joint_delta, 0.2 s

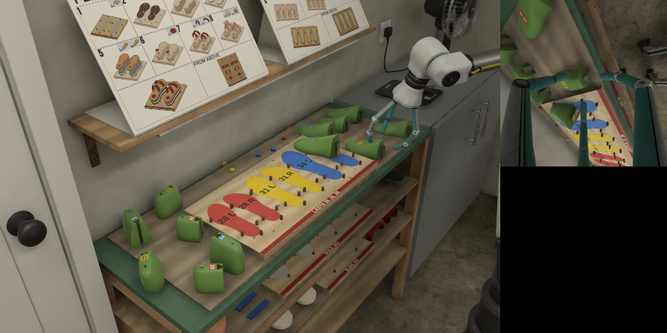R joints 66 83 -74 140 62 -74 -63, 486 -334 85, 34 2 -94, -51 84 -17, 75, tips 0 -44 200, 39 22 199, -38 22 200. Torso joints 317. Base. Camera -85 848 785, 59 -61 -53, -74 -67 -5

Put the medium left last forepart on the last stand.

R495504497498497506497501t500499500i500500500m499500500 B500500500
